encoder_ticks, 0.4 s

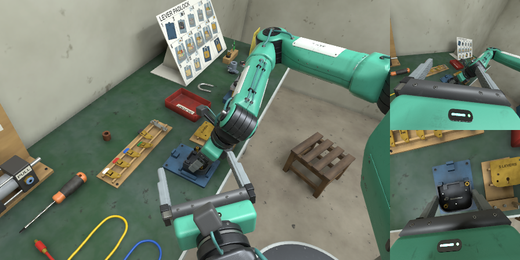R joints 78 43 -94 124 51 -89 -80, 526 -173 54, 40 -12 -91, -29 -96 0, 84. L joints 26 16 -7 133 -109 70 -5, 506 69 316, 42 -90 -7, -89 -43 15, 110. Torso joints 588. Base. Camera 478 345 675, 10 -71 -70, -98 -21 7
2933,2538,980,3461,2630,1031,1139,84,2347,2229,1966,3560,807,2843,1989,110,588,0,0,2048

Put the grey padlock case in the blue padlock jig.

2931,2537,979,3459,2627,1032,1140,74,2347,2229,1966,3560,807,2843,1988,110,588,0,0,2048
